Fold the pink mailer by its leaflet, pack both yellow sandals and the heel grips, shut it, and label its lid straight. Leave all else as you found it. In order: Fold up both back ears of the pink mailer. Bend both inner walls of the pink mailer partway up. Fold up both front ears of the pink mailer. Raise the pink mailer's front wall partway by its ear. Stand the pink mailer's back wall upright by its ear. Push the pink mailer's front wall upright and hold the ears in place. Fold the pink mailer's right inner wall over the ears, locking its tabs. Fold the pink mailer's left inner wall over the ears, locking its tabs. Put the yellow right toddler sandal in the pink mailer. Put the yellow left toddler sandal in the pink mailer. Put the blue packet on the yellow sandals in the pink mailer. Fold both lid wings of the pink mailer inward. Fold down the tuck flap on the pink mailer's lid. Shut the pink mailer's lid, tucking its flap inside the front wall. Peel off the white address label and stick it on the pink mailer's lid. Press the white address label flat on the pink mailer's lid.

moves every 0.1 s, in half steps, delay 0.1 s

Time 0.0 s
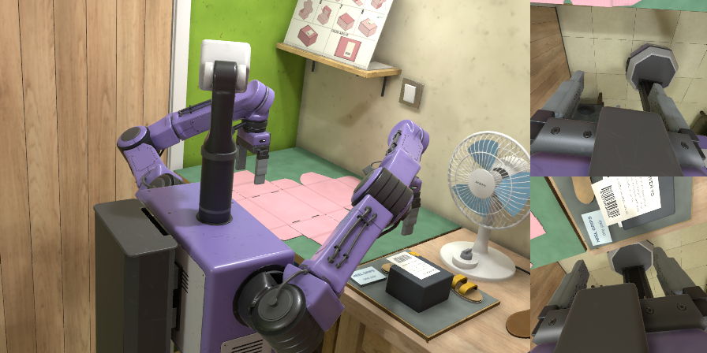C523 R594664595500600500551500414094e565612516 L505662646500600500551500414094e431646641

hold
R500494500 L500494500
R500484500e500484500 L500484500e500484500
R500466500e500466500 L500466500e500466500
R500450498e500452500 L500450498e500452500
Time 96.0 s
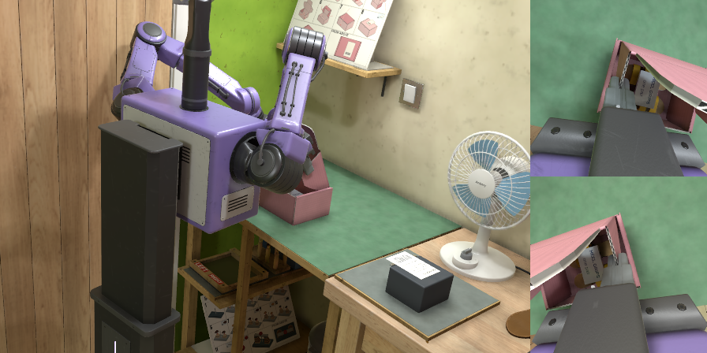C523 R550673692544583535555505417002e529567615 L521672727543582538571495430002e423592719

hold
hold
R498500498500500500521
hold
R498500500
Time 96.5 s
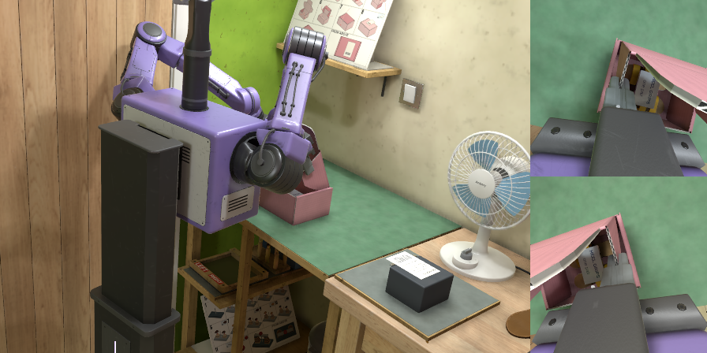C523 R551673692544583535555505417023e529567615 L521672727543582538572495431002e423592719

hold
R494484492502498502507e519492482
R483448467502494511500e556474435
R481422447504496526505e591466387
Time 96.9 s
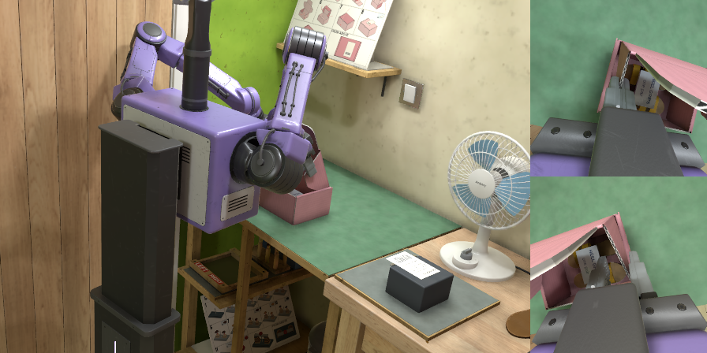C523 R550671691543583535556506417030e533565610 L521672727543582538572494430002e423592719

R495428439511502550500e629488363
R509450443517510569505e654524356
R518462447521516581500e663562352
R520464449520518583507e651592350
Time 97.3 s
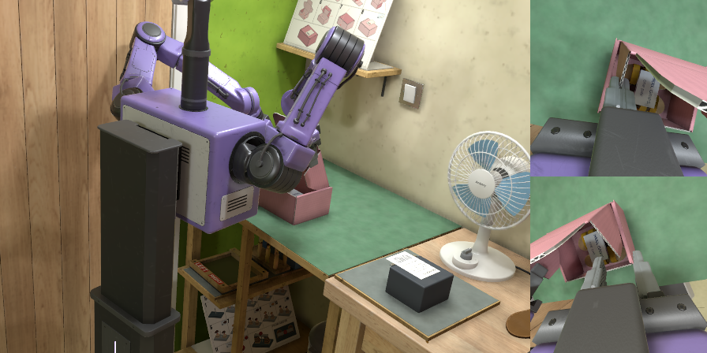C523 R549659680515589542548530417040e559567584 L521672727543582538572495431002e423592719

R520460449520518583500e628618351
R518462455520516583500
R516466473520516584500
R513472497520514584500
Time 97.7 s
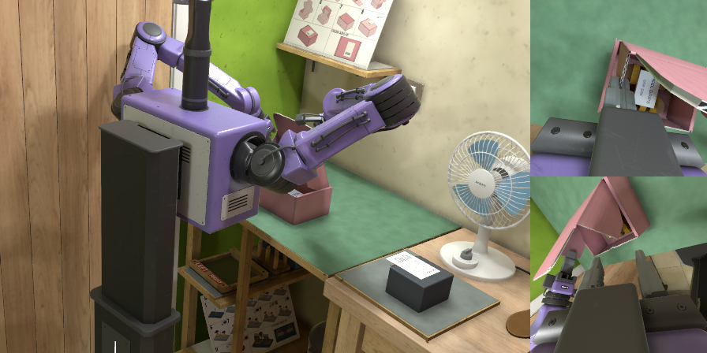C523 R552652671475580554514558420047e579589559 L521672727543582538572495431002e423592719

R509482525522514583500
R507488543522514583500
R509492549522514583500
R511492552522514583500
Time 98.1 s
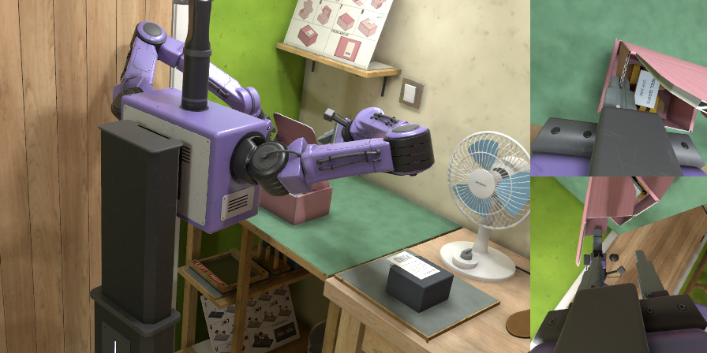C523 R554648675447555565478565427047e585604556 L521672727543582538572495431002e423592719

R513490550524514583500
R510490554522514575490
R493494560518512557500
R476496562510508535492
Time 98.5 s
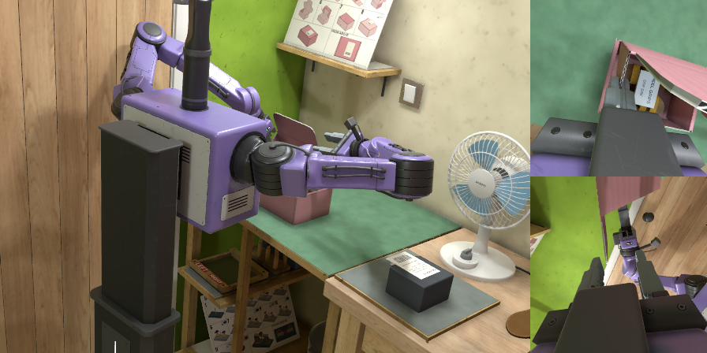C523 R555646684435514574441552438038e590619562 L521672727542582538572495431002e423592719

R465498556506504518500
R468500542
R480500526
R491500514
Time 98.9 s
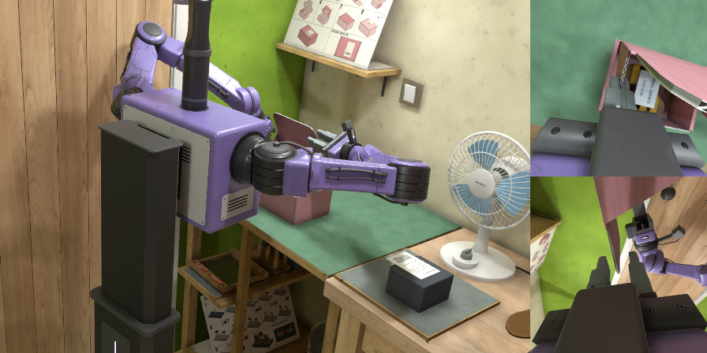C523 R550646695436500577431545443030e591625572 L521672727543582538572495431002e423592719

hold
R498502502500500500470
hold
hold
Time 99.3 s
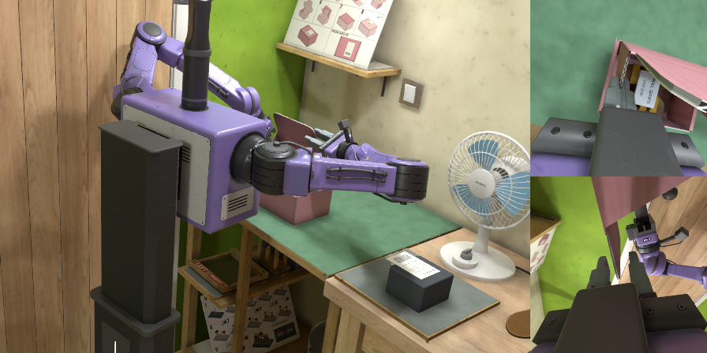C523 R549646696436500577431545443016e591625573 L521672727543582538572495431002e423592719

hold
R500502500
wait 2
L500500500498500500517
hold
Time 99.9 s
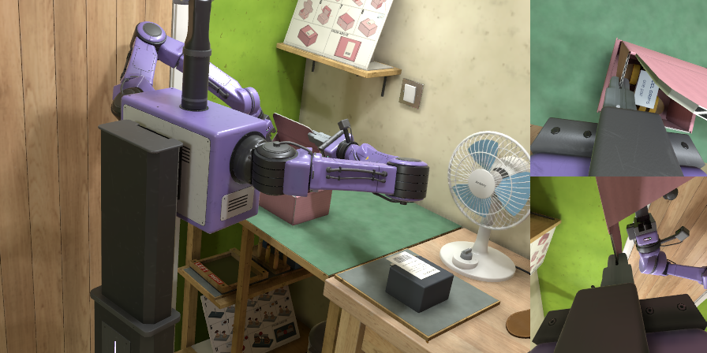C523 R549646696436500577431545443002e591625573 L521672727543582538572495430002e423592719

hold
L500500500500500500500
L492484500503508503509
L469444501508526510500
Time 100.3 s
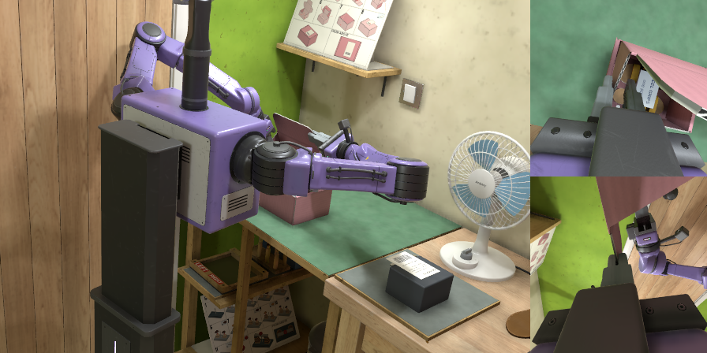C523 R549646696436500577431545443002e591625573 L521672727543582537572494430019e422592719

L451408507512548519512e409496484
L445392526512564527500e403510486
R495506497504500493500 L455400537513574532508e430518490
R488512491517500479500 L472414535513578534500e468508495
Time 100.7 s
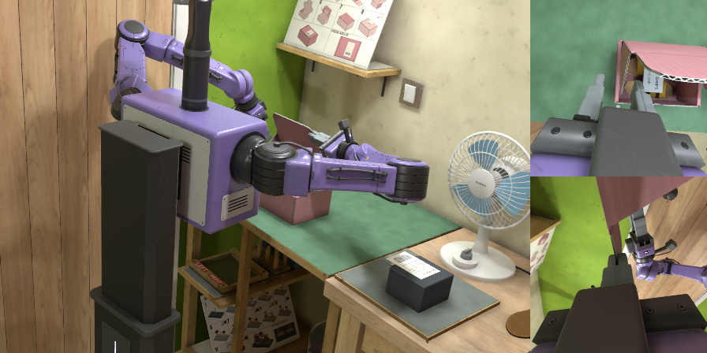C523 R549646696436500577431546443002e591625572 L512656730543585530546508412048e406593717

R481518485529498463500 L493432515512580536503e506494499
R479524483537498455500 L517450487512578536500e545480502
R479528483539498454500 L539466466514578536503e571472502
R479530483540498452500 L549474456515578534500e584470499
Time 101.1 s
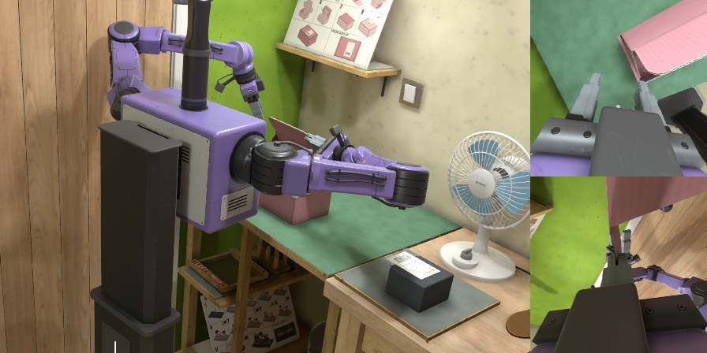C523 R546648693436500577442566452002e591628570 L511645732537591518501519402051e407592717

R481530483540500452500 L552480452513578534504e591474496
R483530486540500452500 L554492444513574534500e596480493
R485532486540500452500 L556514433512566529500
R486534489540500452500 L559550419508550520500
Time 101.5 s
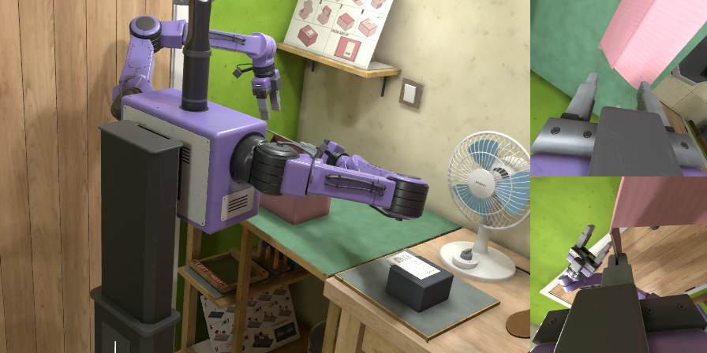C523 R542653690436500577466590472002e590634568 L520641723523597512449522417058e424587716

R488534489540500452500 L557574412505532513500
R490534491538500451500 L550582417504522509500
R491534494538500451500 L537566435503514505500e561514493
R493534494538500451500e491534494 L521538464
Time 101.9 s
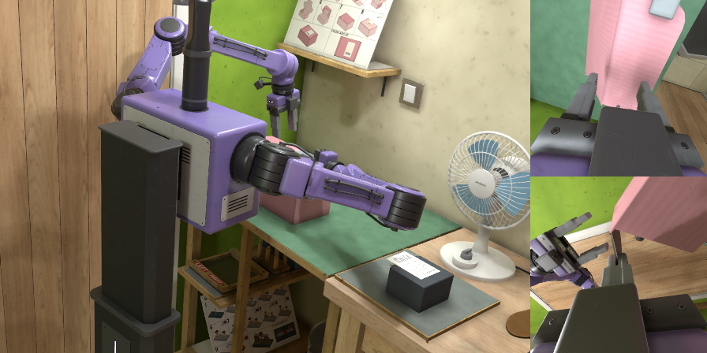C523 R539660688436500576500600500002e589641566 L532654706513598511426517435058e444587713

R497534497540500452500 L507514487500502500500
R498534500540500452500
R500534500540500452500
R502532502537500453500
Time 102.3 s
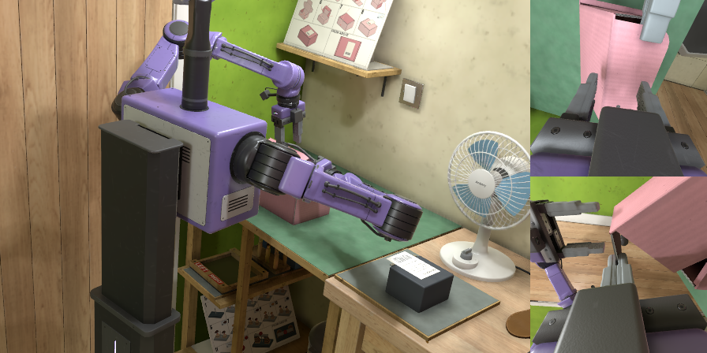C523 R539666688435500576526594522002e588646565 L534657703513599511424517437058e446588714

R503530503537500453500 L502514502
R505528505537500455500 L507550506
R505524505531500462500 L510576509
R503514503517502477500 L510570509
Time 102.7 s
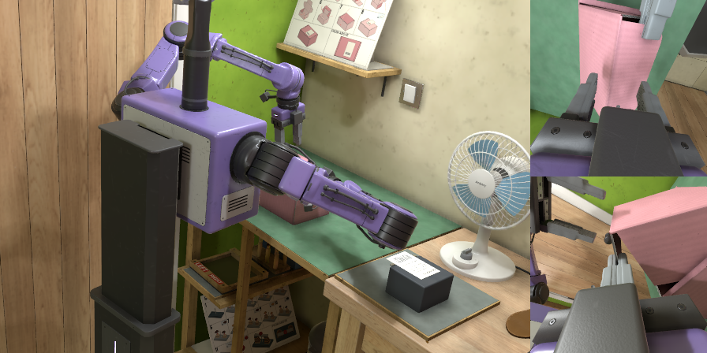C523 R539672688435500576551574544002e586651566 L534660703513599511424517437058e447589714

L507548506e510524510
L502522502
hold
hold
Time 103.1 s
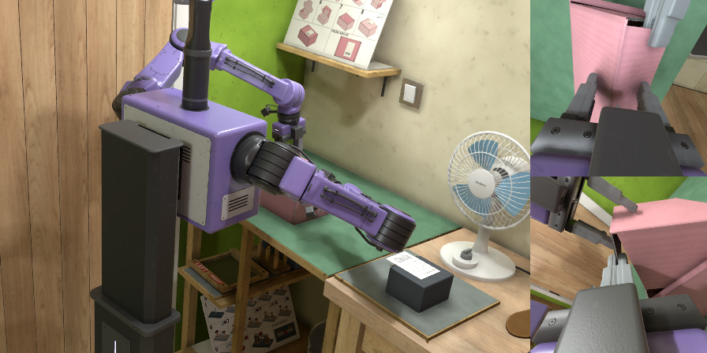C523 R540673688436500577558565549002e585652566 L536671705513599511424517437058e450593716

hold
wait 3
R500500500500500498500 L496498499
L495496497
L493494494
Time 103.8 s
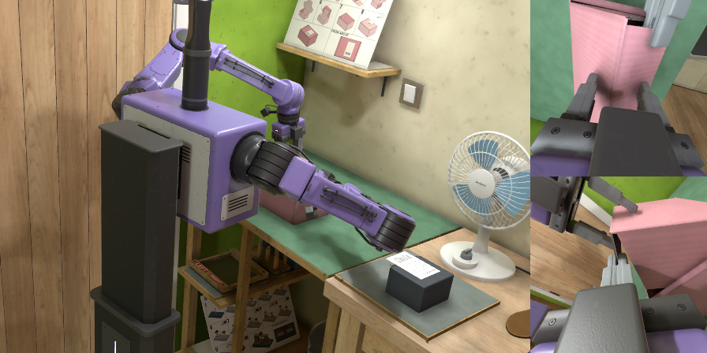C523 R540673688436500577558565549002e585652566 L535670705513598511425517437058e449593716

hold
hold
hold
R500500500500500500511
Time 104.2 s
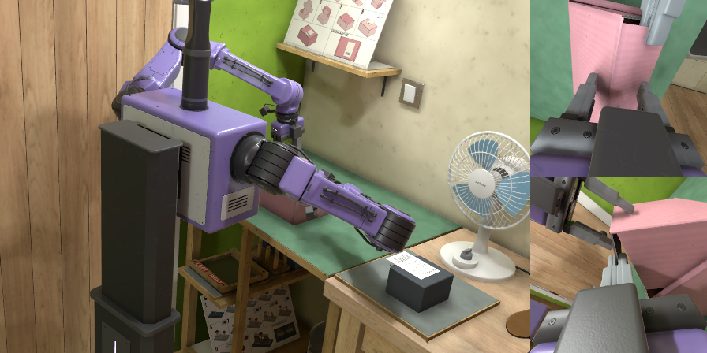C523 R540673688436500577558565549002e585652566 L535670704513598511425517437059e449593716

hold
hold
hold
R502502498
R529500470495500503500
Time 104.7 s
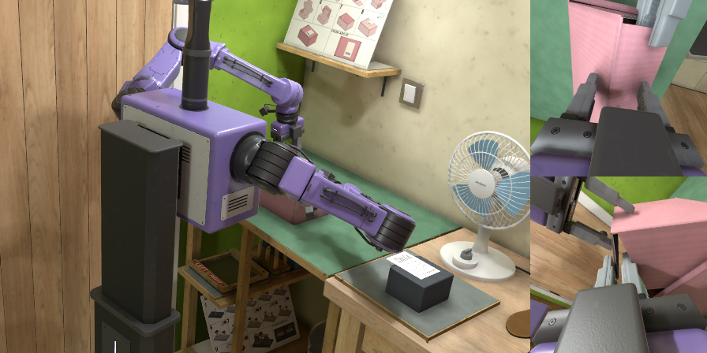C523 R540673688436500577558565549013e585652566 L535670704513598511425517437059e449593716

R568500437488502508500
R606504448472506506500
R627514490457512499500 L500498498500500500500
R637520537445516492500e523440536
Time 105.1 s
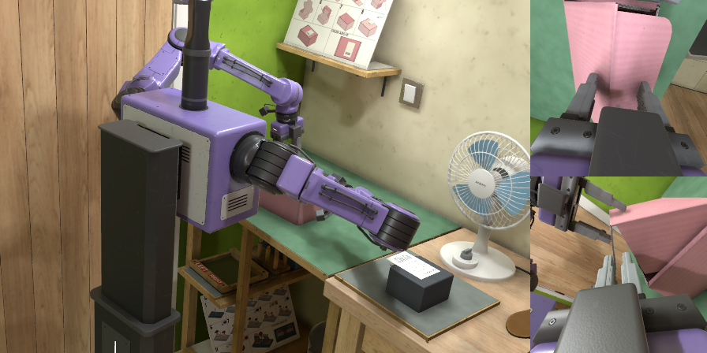C523 R553674680437507578557572540013e587644558 L535670704513598511424517437059e449593716

R637528566439518488500e523442569
R622538585435520487500e521442607
R603552599433520487500e510440638
R567560610438520486500e495450659
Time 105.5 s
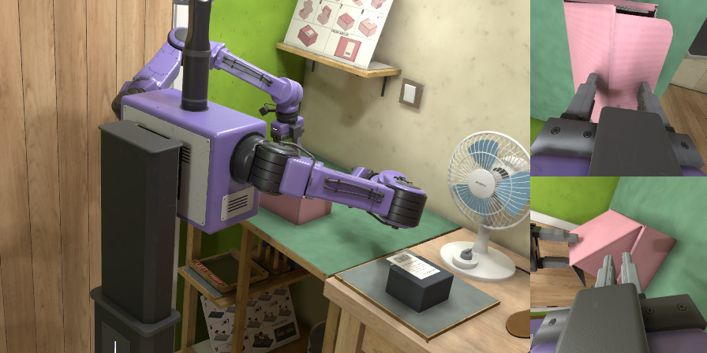C523 R574679691446536576564577509013e590636569 L535669704513599511425517437058e449593716

R531566616444518485500
R483566611458514488500
R442562602469510491500
R421550570
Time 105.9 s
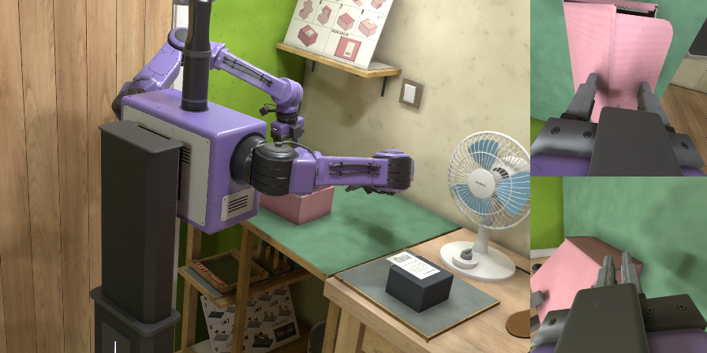C523 R582690711457565563568569476013e586629599 L535670704513599511425517437059e449593716

R424534538493504496500
R447518508 L505508505500500498500
R470508497 L509514512503500497500
R487502495 L513522515506500493500
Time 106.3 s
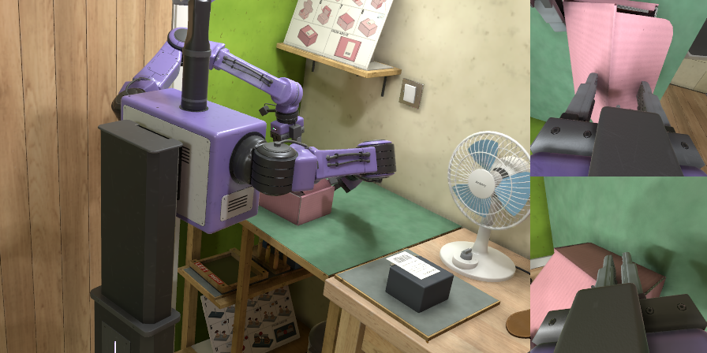C523 R569698720460571559569565469013e581628610 L535670704513598511425517437059e449593716

L513528513511500488500
L510532510512500484500
L507532506512502484500
L505526505511500486500
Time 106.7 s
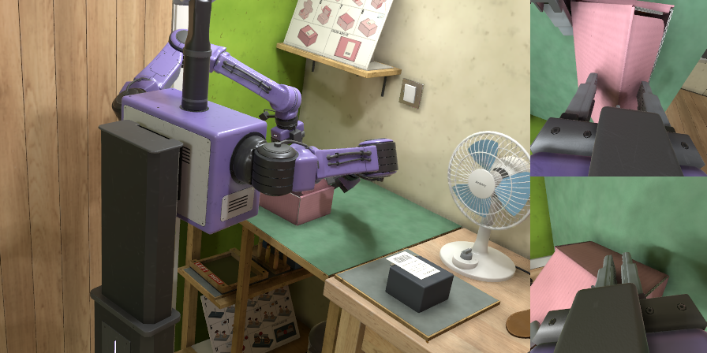C523 R568697720461570559569565468013e581627610 L537675707520596517426526438059e449595716

L503522503509500490500
L503516503506500493500
hold
hold
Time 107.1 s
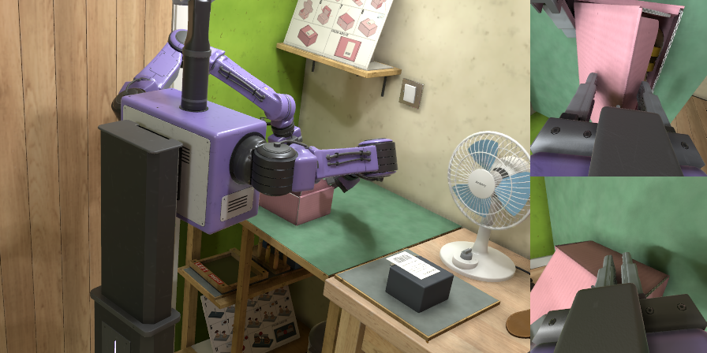C523 R568697720461570559569565468013e581627610 L537678707526594521428534439059e448595717

hold
hold
L502502498500494500500
L505502497500488500500
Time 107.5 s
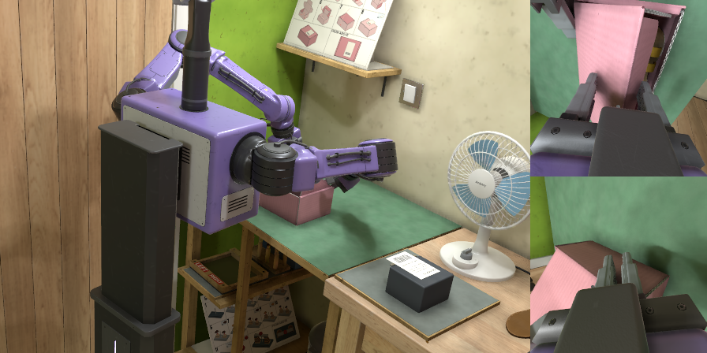C523 R568697720460570559569565468013e581627610 L537678707526594522428534439059e449594716

hold
hold
hold
hold
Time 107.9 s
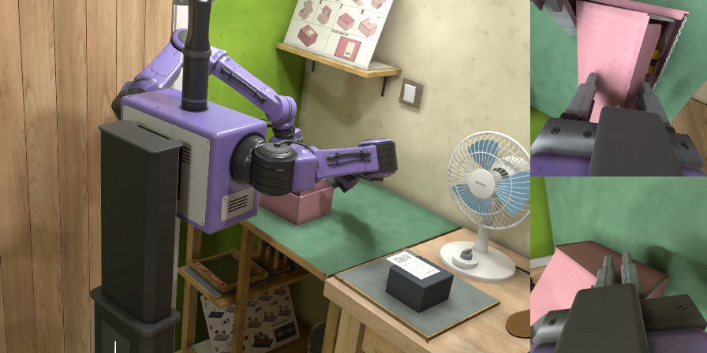C523 R568697720460570559569565468013e581627610 L538679707525594523431534436059e450594715

L499510496
L495520493e503510505
L492528488e503512507
L489530487498500502500
L487522487491500510500
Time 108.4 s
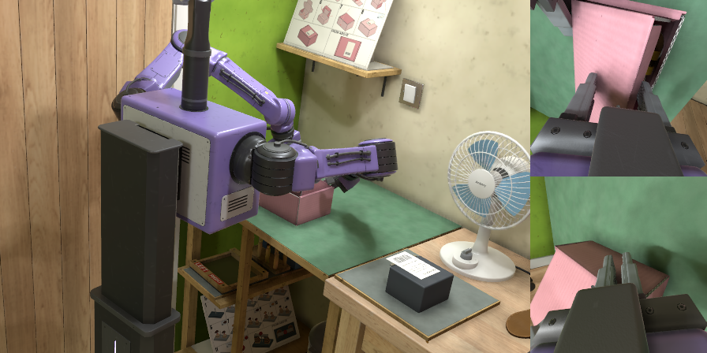C523 R568697720460570559569565468013e581627610 L537682705525594524432535436060e451595716

L483514484483500519512
L483508484478500524500
L483508484478500524524
L487514487484500515500
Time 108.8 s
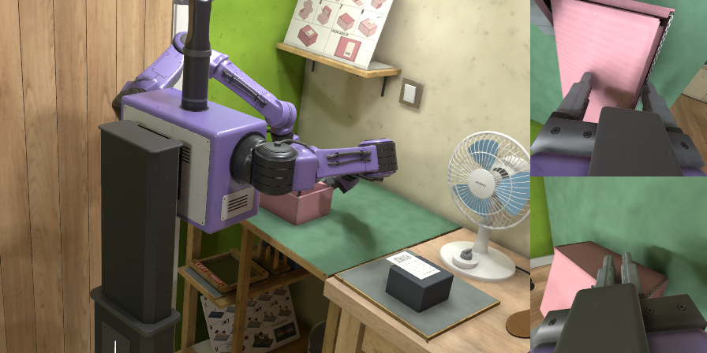C523 R567698720460570559569565469013e581628610 L534684703515598514429521433085e452597716

L490522490
L492532492
L493534494500500502500e507520506
L497532497
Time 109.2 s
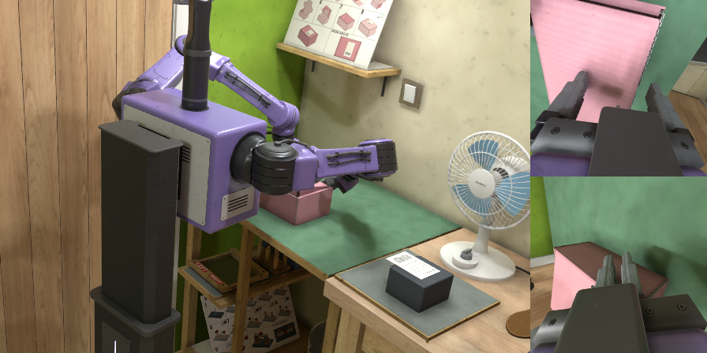C523 R567698720460570559569565469013e581628610 L532688701511599510428515432086e453599717

L498528498
L500518500
hold
hold
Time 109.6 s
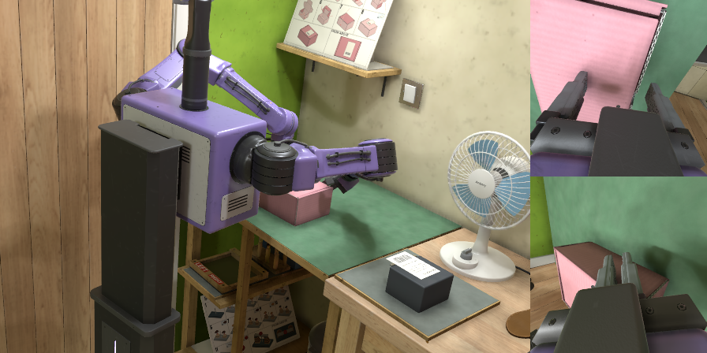C523 R567698720460570559569565469013e581628610 L532692701511599510428515432086e454601717

hold
R525462481497496497500 L501470504497500503496
R549424456491494494506e519448461 L505436513495500505478
R562408418483498486500e525416436 L516420538490500510500
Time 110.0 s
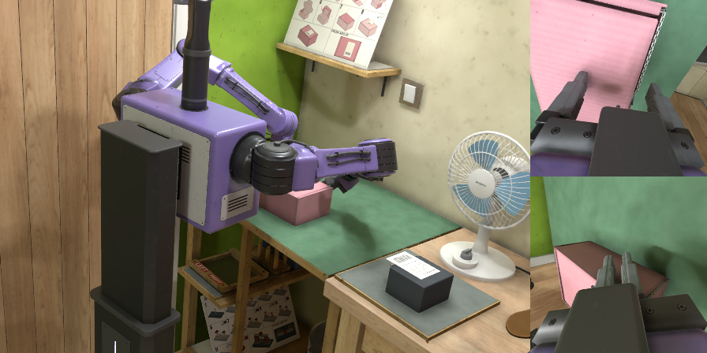C523 R570694718460572557570564469013e583623607 L532689702510599510428514432068e453599717

R557424386474504480504e520402422 L522434558486500515480
R553440366466508476500e511398414 L528448576483502519500
R552450362465510476503 L532458585481502520485
R550454360461512473500 L532464583483500519500
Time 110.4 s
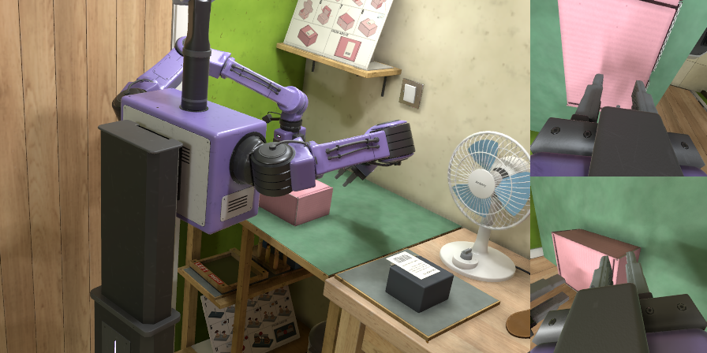C523 R580680697472584546576549458026e586605591 L536677713501600501427501432030e456601716

R549458355460512470503 L533470573486500515500
R546462351456514467500e473424430 L529478554492500508500
R542470343453516465505e467430439 L523490534
R536478340447518461500e459430454 L513498515
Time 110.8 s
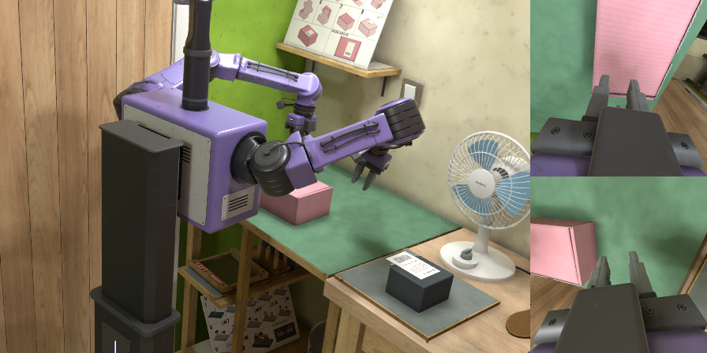C523 R590673670493597525579521442034e581590577 L542672725492599491427488433028e466606712

R535482338442518458500e454428469
R533484335440518458500e449430482
R531484335438520455500e443432497 L500500502
R531494337437522453500e442436522
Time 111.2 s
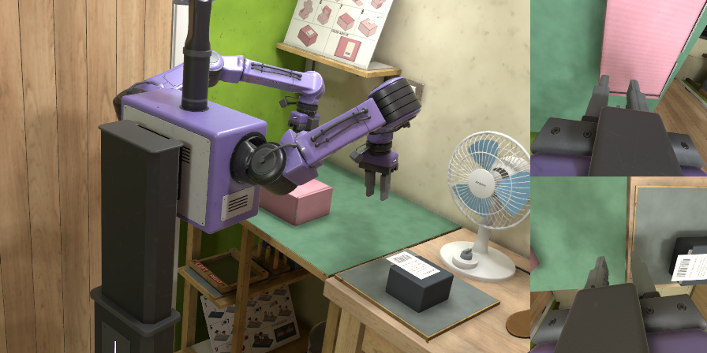C523 R596669641520598491572479434034e572578571 L543671726492599492427488433028e467606712

R531504343435522450500e446448556
R528524369439520453500e461468592
R522538402446518459500e476494616
R516536440461512473500
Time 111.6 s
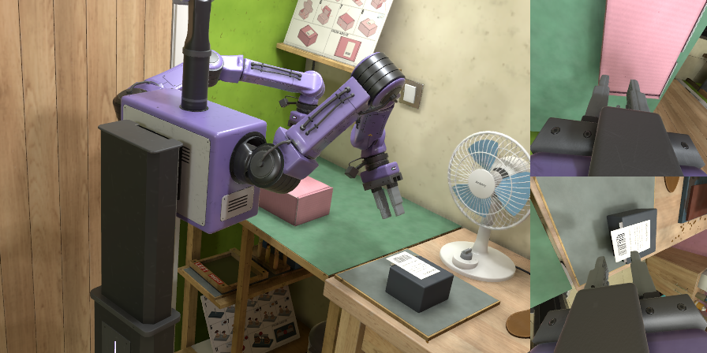C523 R602671614543577452550436442034e565571584 L543671726492599492427489433028e467606712

R509524469477508483500
R503510486
R500504492497502497500
R499500496
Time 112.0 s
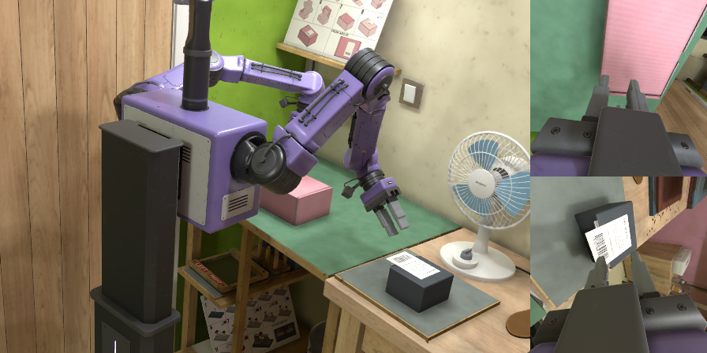C523 R604676608548565440540424449034e564573592 L544672727492599492427489433028e467606712

L500500500
hold
hold
hold
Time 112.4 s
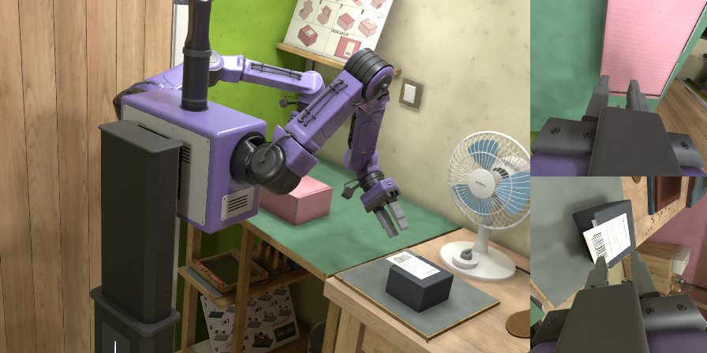C523 R604676608548564440540423449034e564573593 L544672727492599492427489433028e467606712

R498530500495500497500
R498558502491500494500
R500574502490498491500e519554572
R504568501492498492500e518552557
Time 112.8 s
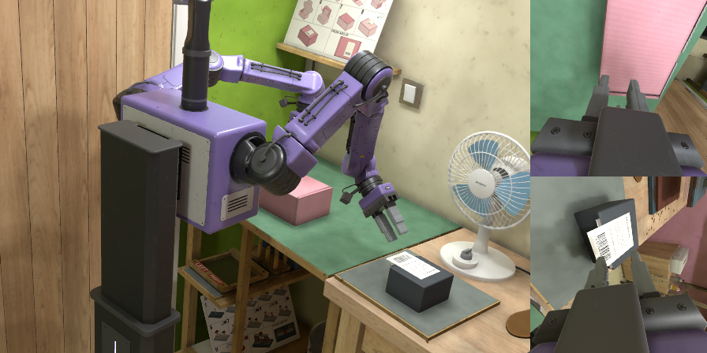C523 R603682608549561438538421452034e566579602 L543671726492599492427489433028e467606712

R508550492e515540532
R510530482e512522509
R511514480500500500500e512510494
R510510484
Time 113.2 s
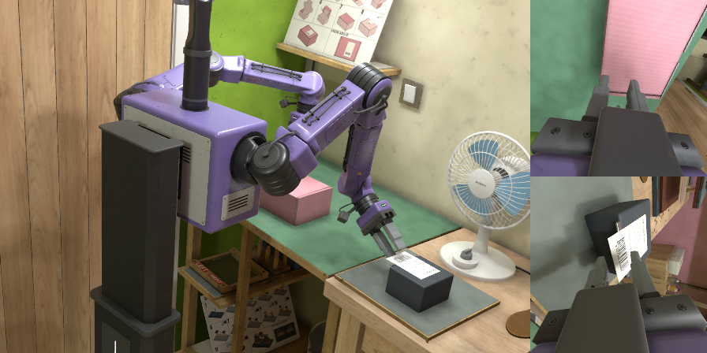C523 R605691606551557436536418455034e568584606 L544672727492599492427489432028e467606712

R508506492
R505502497
R505492495
R504482493
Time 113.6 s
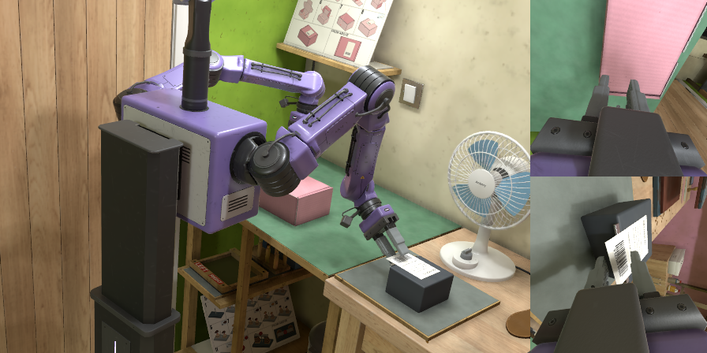C523 R606692605551557436536418455034e569584605 L544672727492599492427489433028e467606712

R504482493
R501488496
R500494498
R500498498
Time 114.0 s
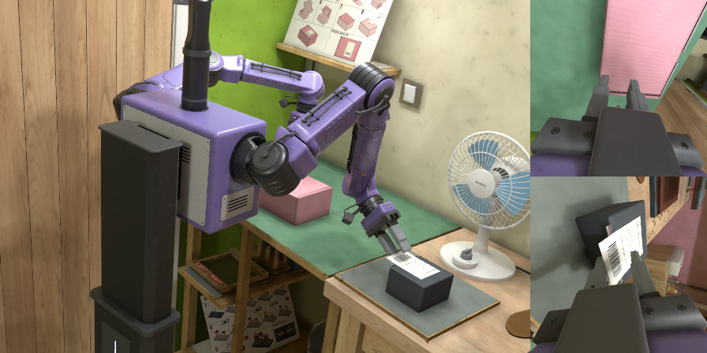C523 R607689604551557436536418455034e568582603 L543671727492599492427489432028e467606712

hold
R500500500500500500466
R500500500
hold
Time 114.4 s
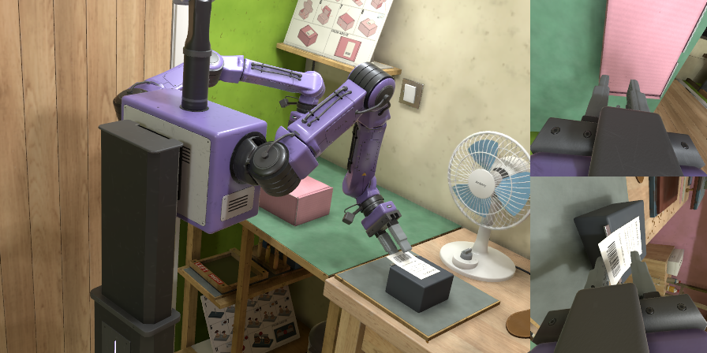C523 R607689603551557436536418455017e568582603 L544671727492599492427489433028e467606712

hold
R500496500
R500480500
R500462500e491474477
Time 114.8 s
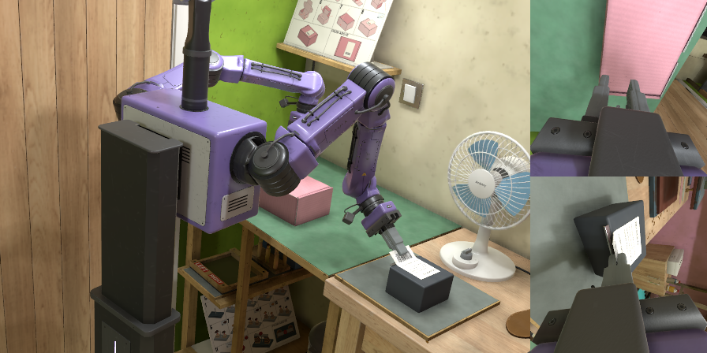C523 R607689603551557436536418455000e568581602 L544672727492599492427489433028e467606712

R498450500e486468470
R498446500e482466469
R500440500e476464470
R500436500e475462468
